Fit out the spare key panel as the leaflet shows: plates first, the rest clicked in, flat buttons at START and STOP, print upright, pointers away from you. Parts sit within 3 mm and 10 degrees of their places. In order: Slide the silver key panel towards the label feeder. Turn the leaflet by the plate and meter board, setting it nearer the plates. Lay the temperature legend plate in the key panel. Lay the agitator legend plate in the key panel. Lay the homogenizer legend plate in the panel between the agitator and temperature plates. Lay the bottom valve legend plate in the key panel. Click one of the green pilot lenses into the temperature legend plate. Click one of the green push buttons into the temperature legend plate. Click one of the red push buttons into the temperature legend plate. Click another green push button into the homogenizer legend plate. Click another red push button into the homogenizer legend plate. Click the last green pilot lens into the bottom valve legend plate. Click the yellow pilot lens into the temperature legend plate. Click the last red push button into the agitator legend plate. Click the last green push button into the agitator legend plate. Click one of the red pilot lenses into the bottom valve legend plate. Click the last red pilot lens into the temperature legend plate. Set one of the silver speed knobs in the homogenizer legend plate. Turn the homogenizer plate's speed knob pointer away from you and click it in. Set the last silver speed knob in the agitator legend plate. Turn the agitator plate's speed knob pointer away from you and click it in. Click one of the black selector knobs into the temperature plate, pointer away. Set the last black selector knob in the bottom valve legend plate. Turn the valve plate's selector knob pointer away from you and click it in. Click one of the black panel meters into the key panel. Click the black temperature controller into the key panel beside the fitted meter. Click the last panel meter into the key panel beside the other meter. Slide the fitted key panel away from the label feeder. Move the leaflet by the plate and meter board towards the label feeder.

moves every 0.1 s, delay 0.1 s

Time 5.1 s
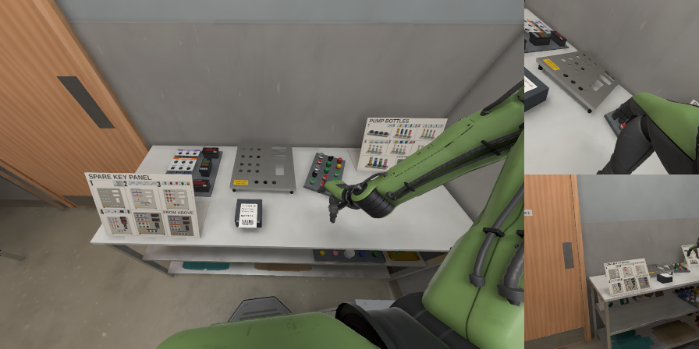C550 R558633328500600500490500599096t515488623i521606624m504606625r487607622e596520298

hold
Rt507504501i500503499m500501500
Rt537527501i501509496m500509499r500504499
Rt558557487i503525486m500522495r499513495
Rt550582467i505530479m500539482r497528485
Rt510587453i505530475m500535479r496531480
Rt485561464i503516485r496521484
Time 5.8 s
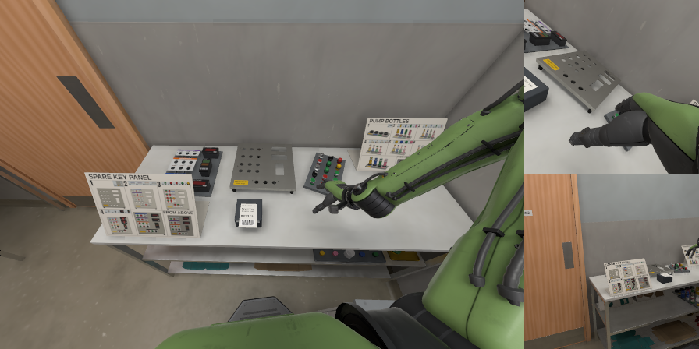C550 R558633328500600500490500599074t574540612i524627613m504630620r486621616e596520298

Rt480532480i501505495
Rt491510493i499498502m501500500r499502498
Rt496494505i493473521m500479514r500489509
Rt492478512i490441528m500426518r503447521
Rt482464511i492420520m501400483r506409497
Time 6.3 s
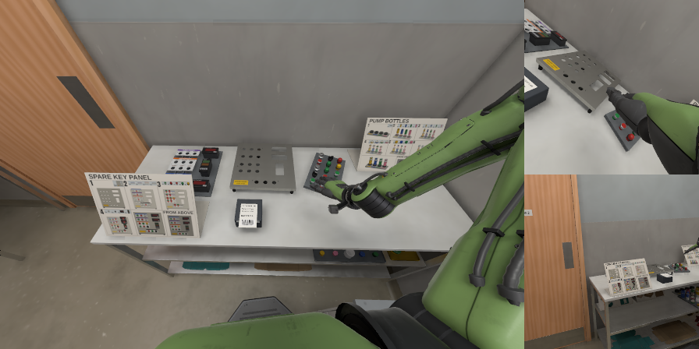C550 R558633328500600500490500599025t559600578i524635607m504646608r483640603e596520298

Rt470456500i497438506m502421455r507415458
Rt472464495m502466455r504453450
Rt480478494
Rt491490496i500497499m500499494r500499491
Rt496497498i500496499r500500495
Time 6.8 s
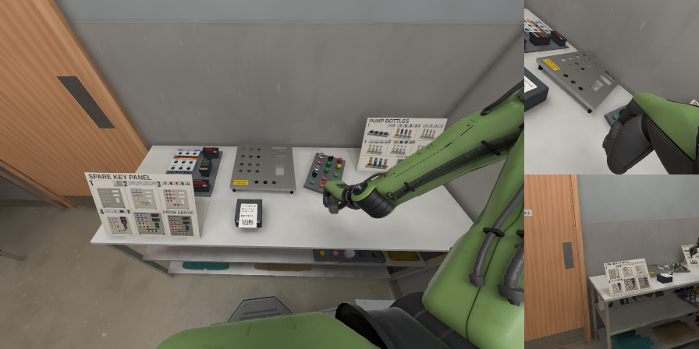C550 R558633328500600500490500599000t525548583i517554626m506544576r490540572e596520298

R503499500501500500500t499498498i500496499m500500499r500500496
R508497499502499501500i501496499
R515497497504499502500
R520498495506500503500
R521500495508501503500
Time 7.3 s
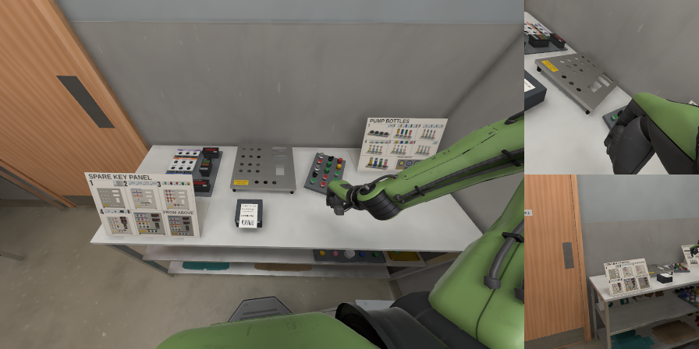C550 R561632328499600503489497599000t521544580i517549625m506544574r490540566e606524290

R518502496509502503500
R514504497509502502500
R511505499510503501500
R509506501510503501500
R506507503510504501500
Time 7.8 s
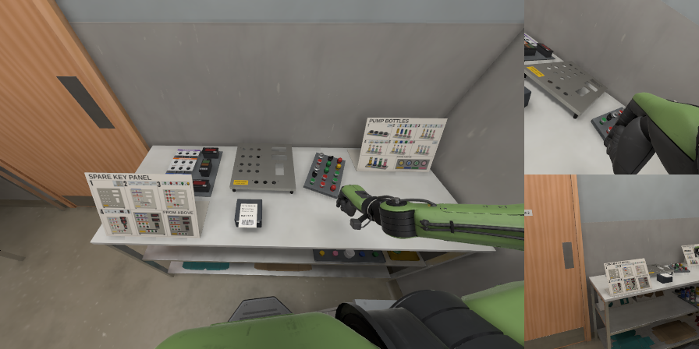C550 R570634327494598521493479597000t521544580i517548625m506544574r490540566e627558252

R504508507511505500500
R501510511510505499500
R499513514509506499500
R496515519507507498500
R492518525506507498500
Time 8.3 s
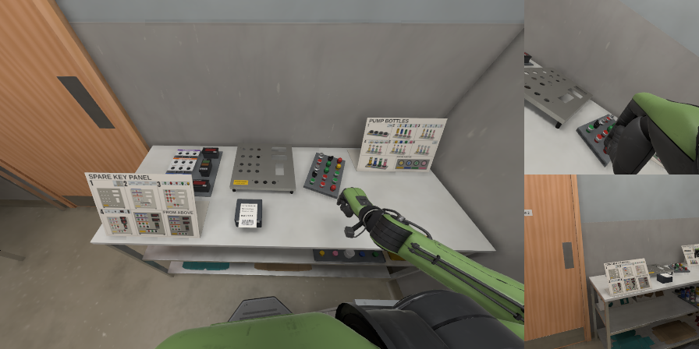C550 R572638332497593537501463593000t521544580i517548625m506544574r490540566e618590234

R488522530503507498500
R482525536500506499500
R476527540497504499500
R470527542494502500500
R466526540492500500500
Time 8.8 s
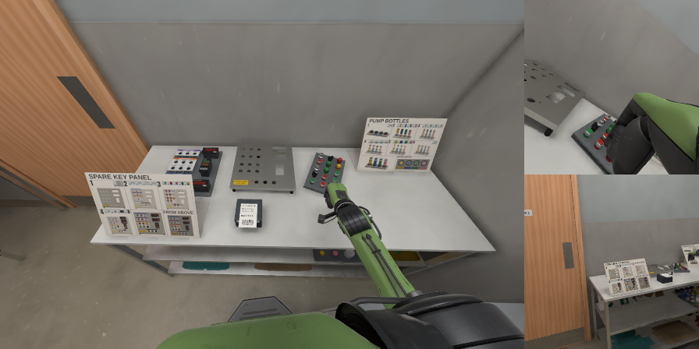C550 R565650349504592539510460591000t521544580i517548625m506544574r490540566e583626238

R463523539491497501500
R461520537491495501500
R458517535491494501500
R455514534491492501500
R453511533491491500500
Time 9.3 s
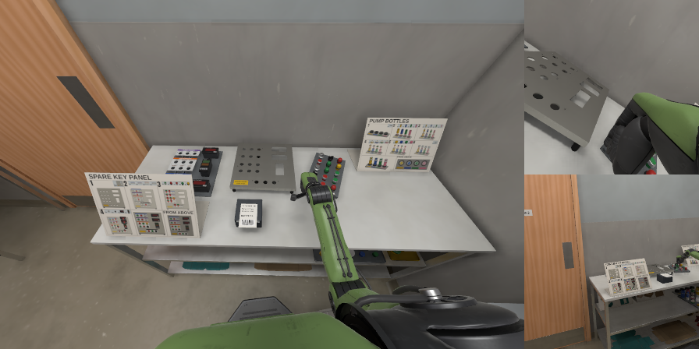C550 R545662369501597524505476597000t521544580i517548625m506544574r490540566e554633261

R452508532491490500500
R451506529491489500500
R450504527491488499500
R454503523492488499500
R460503518494490499500
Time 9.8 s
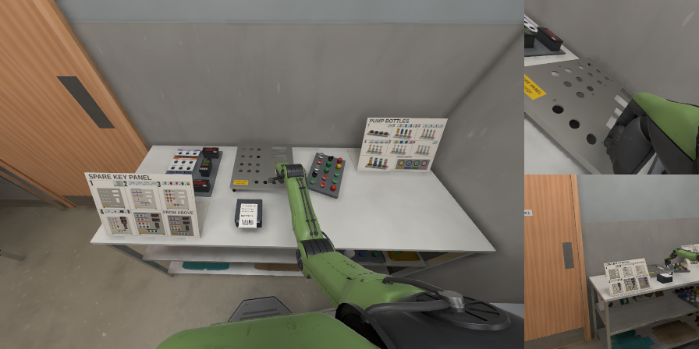C550 R520667384499600507486493599000t521544580i517548625m506544574r490540566e536623285

R471506512496492499500
R482509507498495499500
R492509503499498500500
hold
R499501499
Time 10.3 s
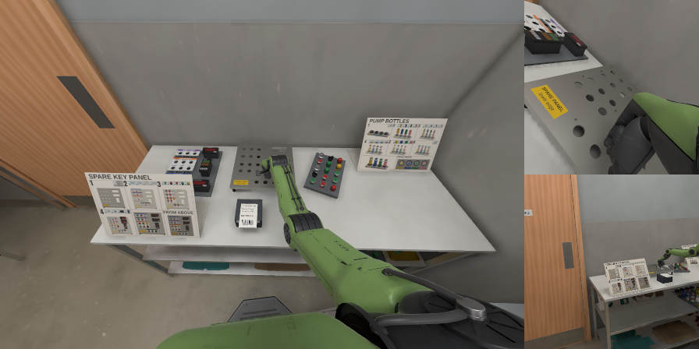C550 R506670390500600500474500597000t521544580i517548625m506544574r490540566e529613296

hold
hold
hold
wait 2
R500505498
R499511496
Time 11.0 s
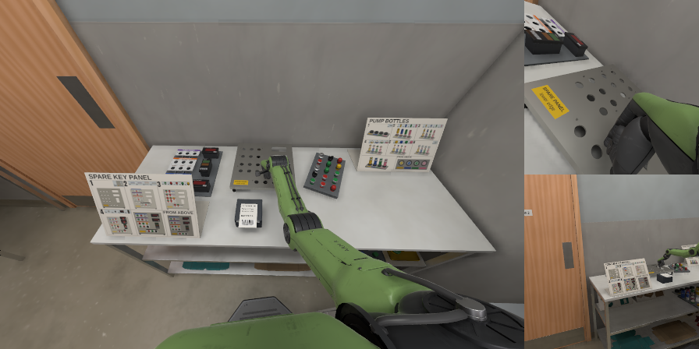C550 R506670390500600500474500597000t521544580i517548625m506544574r490540566e529613296

R499517497
R500518499
R501515500
R500511500
R500507500500500500500
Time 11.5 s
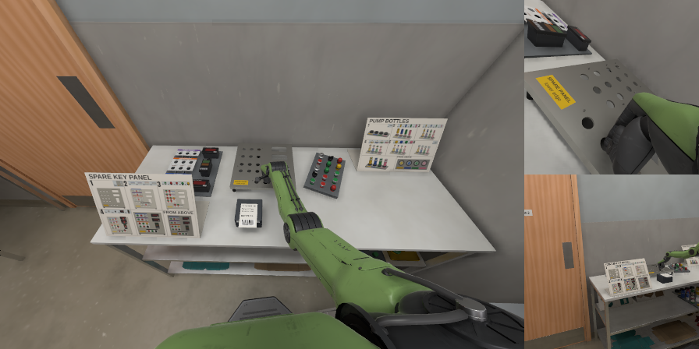C550 R506678389500600500474500597000t521544580i517548625m506544574r490540566e529613296

R500504500
R500502500
hold
hold
R499500498
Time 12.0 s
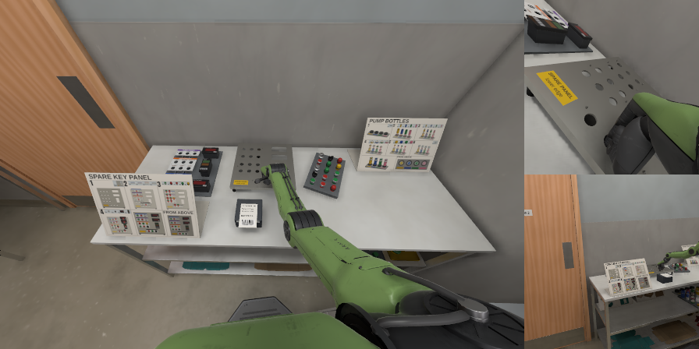C550 R506680389500600500475500597000t521544580i517548625m506544574r490540566e529612297

R497500495500499500500
R495500491500498500500
R494500489500498500500
R492500486500497500500i499500500
R489501483499496500500i500498499
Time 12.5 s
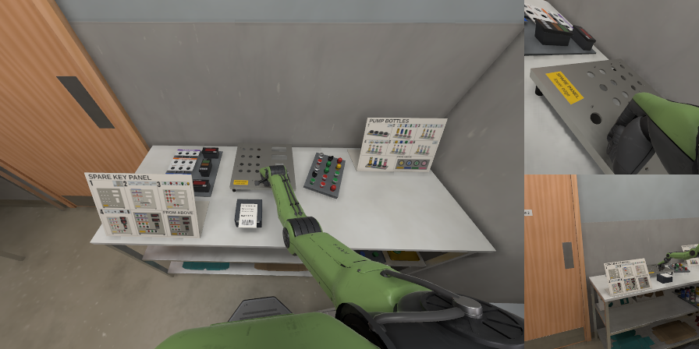C550 R504680385500600501472499596000t521544580i516555627m506544574r490540566e527616292

R487502481499496500500i501495499
R484503480i502490498
R483503481499497500500i502485496
R482504483498497500500i503480496
Ri504478495
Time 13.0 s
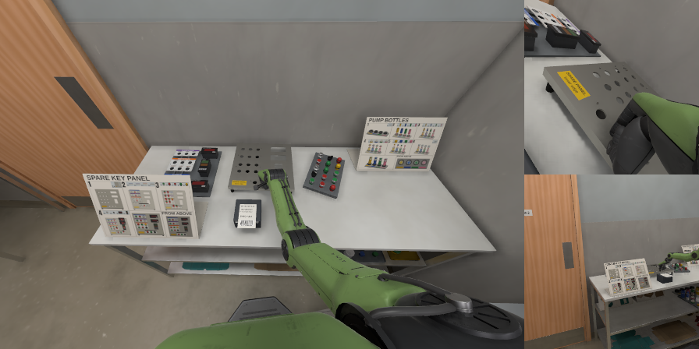C550 R502679380500600502468498595000t521544580i514566628m506544574r490540566e526620286

Ri504476494
Ri504474493
R487504487i505472492
Ri505470491
R490504488i505469490
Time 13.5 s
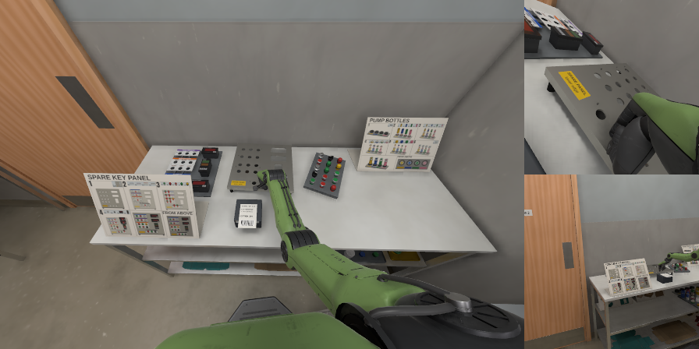C550 R502679380500600502468498595000t521544580i516563628m506544574r490540566e526620285

Ri505468489
Ri503468488
Ri505469488
R493503485i506470488
R493503482498498500500i506470488
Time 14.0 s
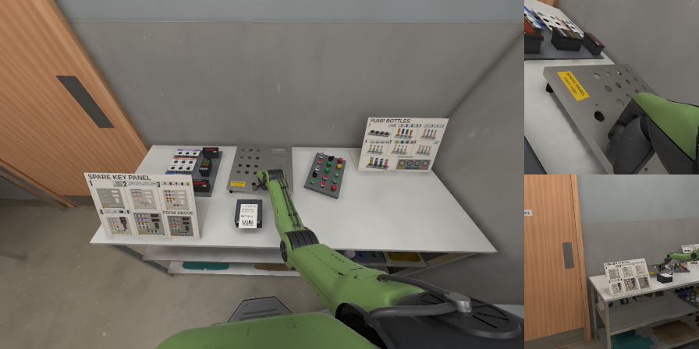C550 R501679380500600502468498595000t521544580i515558627m506544574r490540566e526620285

R492503480
R492503477498497500500
R490503474
R490504473497497500500
R490504473497497500500
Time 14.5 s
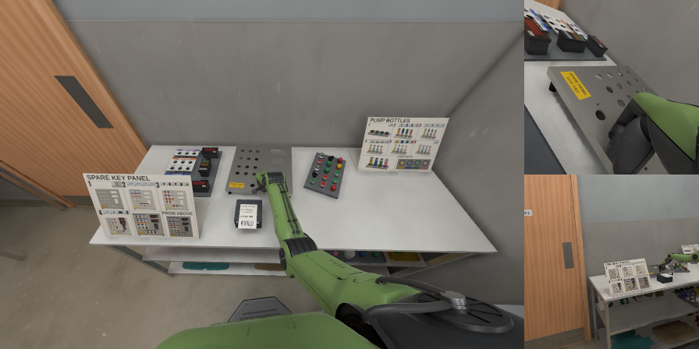C550 R500679375500600503465497594000t521544580i515562628m506544574r490540566e525623280

R490504474497497500500
R490504477
Ri507465487
Ri507465487
R493504483i507464486
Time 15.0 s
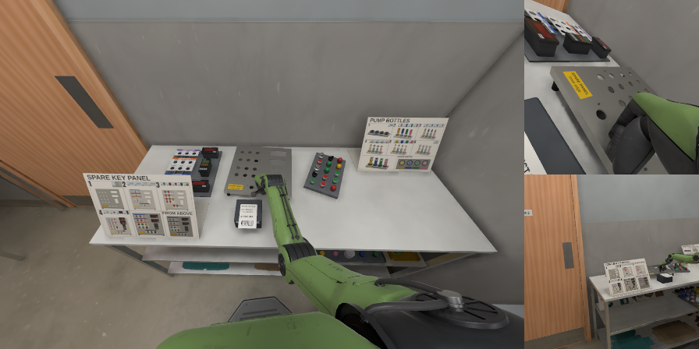C550 R499679373500600502464498593000t521544580i515562628m506544574r490540566e524624278

hold
hold
Ri507465486
hold
hold
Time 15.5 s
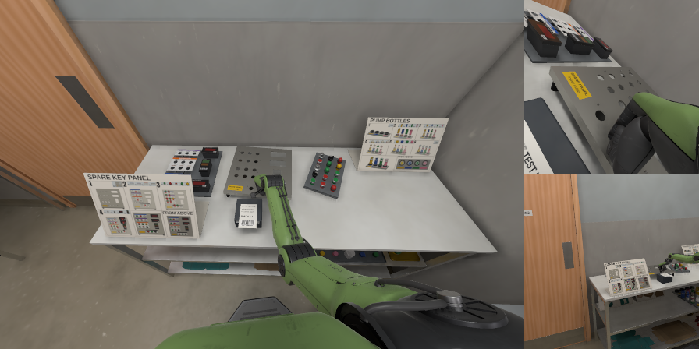C550 R498679372500600502464498593000t521544580i515558627m506544574r490540566e524624278

hold
Ri506469486
Ri506469485
Ri506468485
Ri506469484
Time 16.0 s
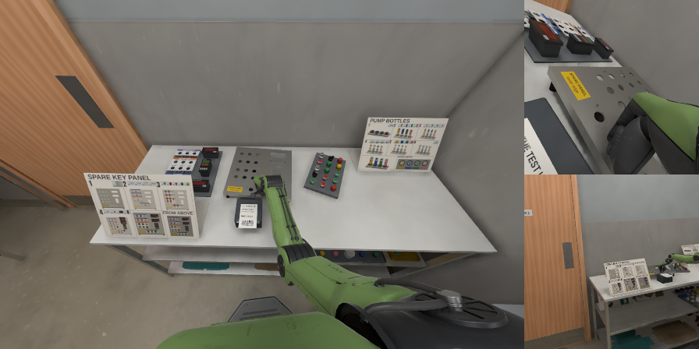C550 R498679372500600502463498593000t521544580i516553626m506544574r490540566e524624277

Ri506469484
Ri506469484
Ri506470484
Ri506471484
hold
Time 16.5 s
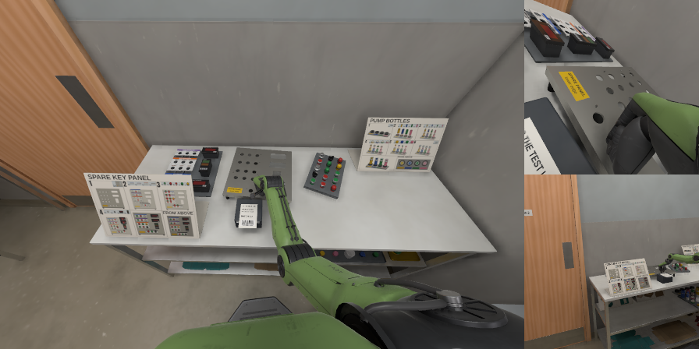C550 R498680372500600501463499593000t521544580i517548624m506544574r490540566e524624277

hold
hold
hold
Ri505475486
Ri505476486
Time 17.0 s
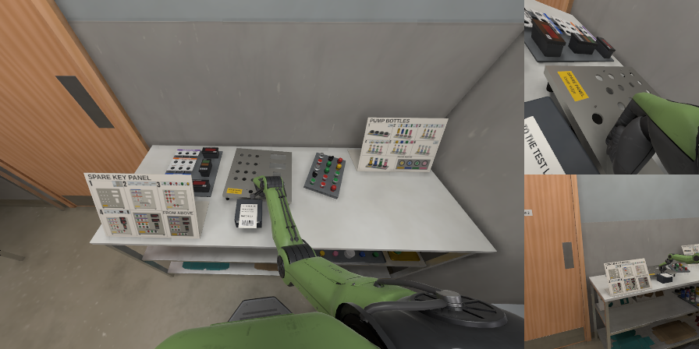C550 R498680371500600501463499593000t521544580i518544623m506544574r490540566e524625277

hold
Ri505477486
hold
Ri505479487
Ri504481488
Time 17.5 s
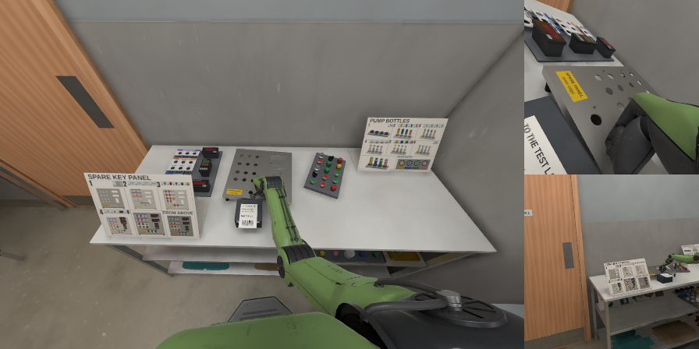C550 R498680371500600501463499593000t521544580i518541622m506544574r490540566e524625277

hold
Ri504484490
Ri503486492
Ri503487493
Ri503488493
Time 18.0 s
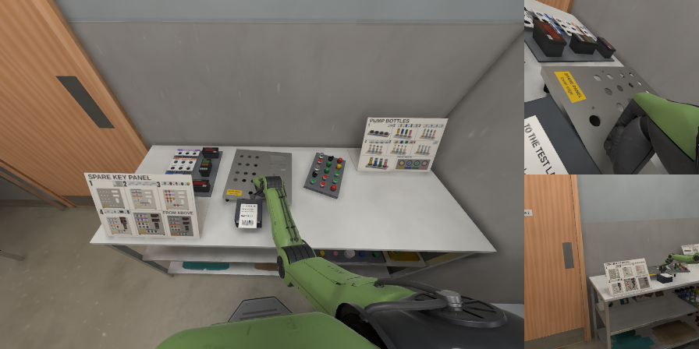C550 R498680371500600501463499593000t521544580i519540621m506544574r490540566e524625278

Ri502489494
Ri502490494
R500500499i502489494
R502500507500501500500i502491495
R505499516500502500500i501493496
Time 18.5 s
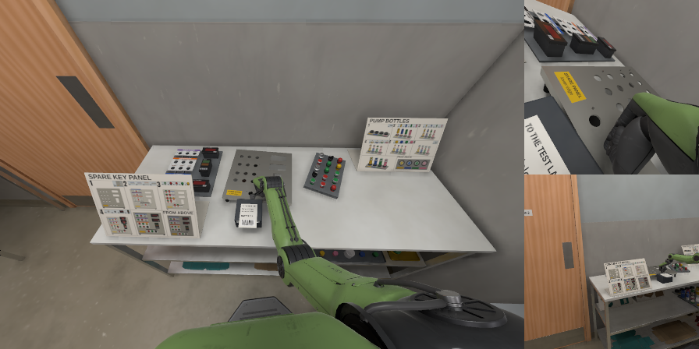C550 R498680371500600500463500593000t521544580i519538621m506544574r490540566e524625278

R506498520500503500500i501496498
R505498520500503500500t500501500i499506503
R504495515i497515508
R504489513i496519510
R503481512i496520510
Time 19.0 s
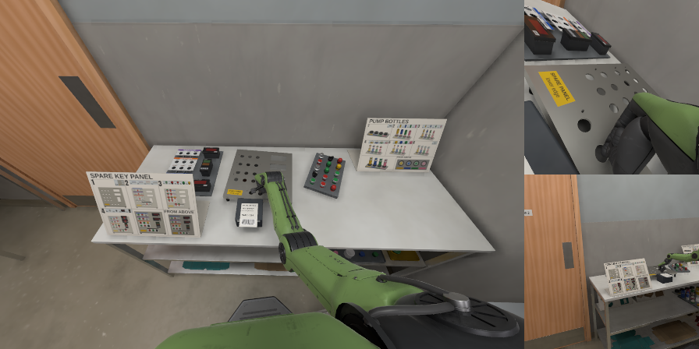C549 R500680378500600499467501594000t521542581i520531616m506544574r490540566e526621287

R502472512502499500500i496520509
R500475503i498508503
R500469499i500501500
R506466491499500500500i500498499
R514467484498502500500i500498499
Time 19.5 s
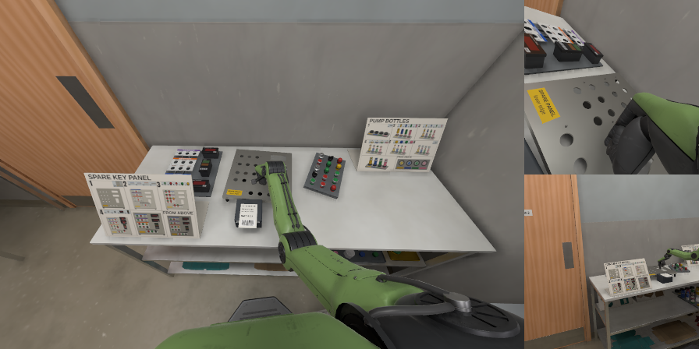C550 R500666379500600500466500594000t521544580i517550625m506544574r490540566e525620286

R522467477498504500500i500498499
R526466472498505500500i500497499
R527464468498506500500
R525462467499506500500i500498500
R525463466500506500500
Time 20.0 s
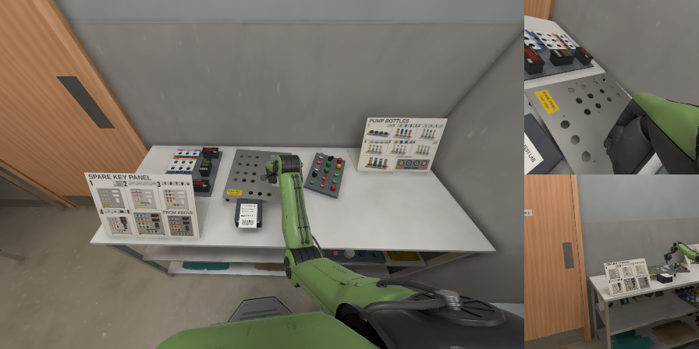C550 R513645364499600498474502597000t521544580i518546624m506544574r490540566e530627276

R525464466500506499500i500501501
R523468466500506499500i500502501
R521471468500506499500
R517475473500505500500
R513480479501504500500
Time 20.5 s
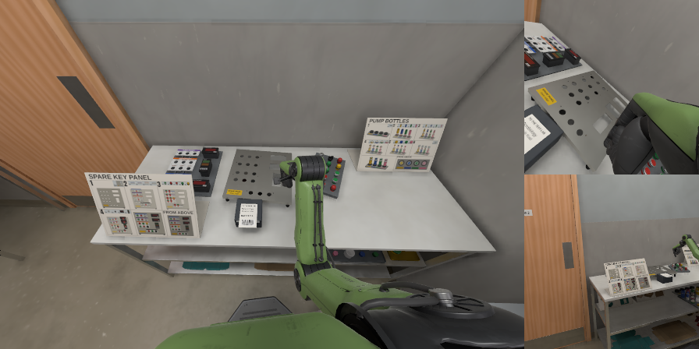C550 R524629347500600500485500599000t521544580i518548625m506544574r490540566e536630271

R507489489
R503496496500501500500
hold
R500500501
hold
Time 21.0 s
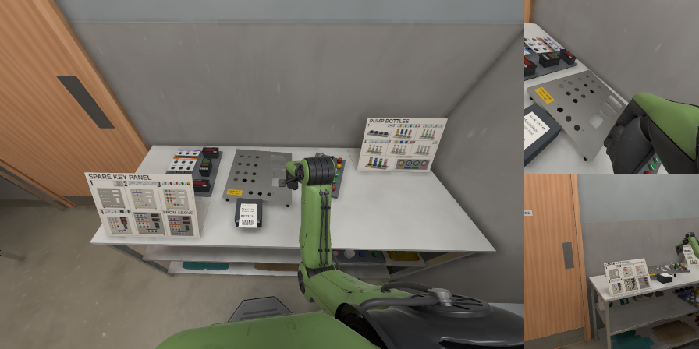C550 R526626344500600501487499599000t521544580i518548625m506544574r490540566e538630271

hold
R500498500
R500491500e500491501
R500483500e500482501
R500478500e500478501
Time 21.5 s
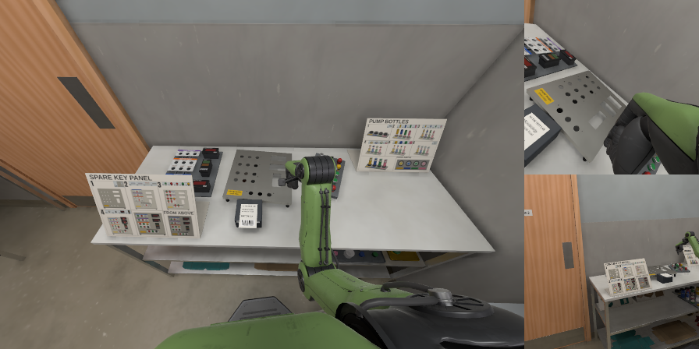C550 R526625344500600500487500599000t521544580i518548625m506544574r490540566e538631271

R500480500e500479500
R500485500e500482498
R500493500
hold
hold
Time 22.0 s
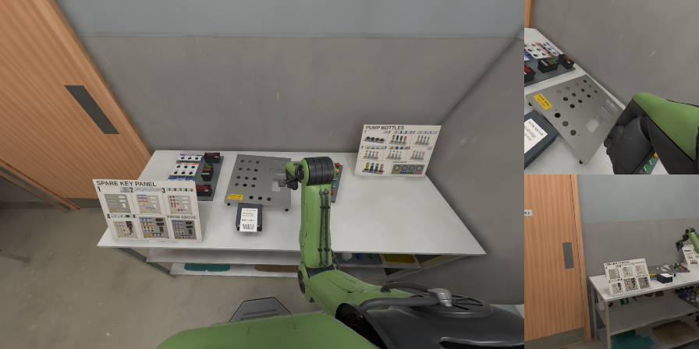C550 R526626344500600500487500599000t521544580i518548625m506544574r490540566e538630271

hold
hold
Ri500501500
Rt499500509i499510502m500500505
Rt498490531i500530505m499506525
Rt495464542i502546502m499531545
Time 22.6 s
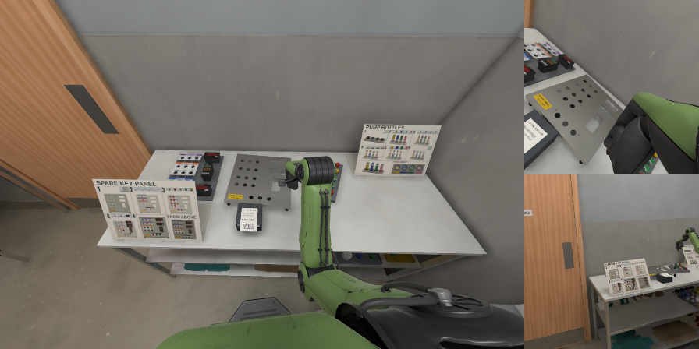C550 R526626344500600500487499599000t521544586i517553626m506544578r490540566e538630271

Rt495446532i505540499m500557543
Rt497458514i506530495m501550524
Rt499475500m502534505
Rt499491498m501514500
hold
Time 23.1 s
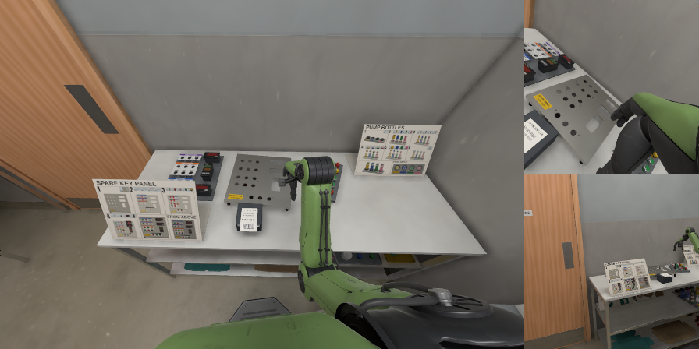C550 R526626344500600500487500599096t516491624i523605625m506602625r490540566e538630271

Rt500498499m500502500
hold
hold
hold
hold
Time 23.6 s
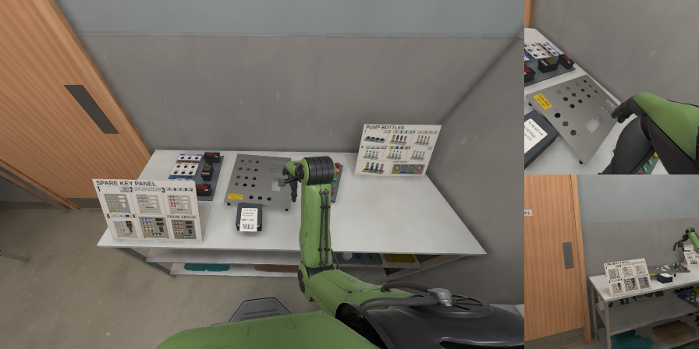C550 R526626344500600500487500599096t515488623i523606624m506606625r490540566e538630271

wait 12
B500500502
B500500508
B500500516
B500500523
R499500500 B500500530
R499500500 B500500537
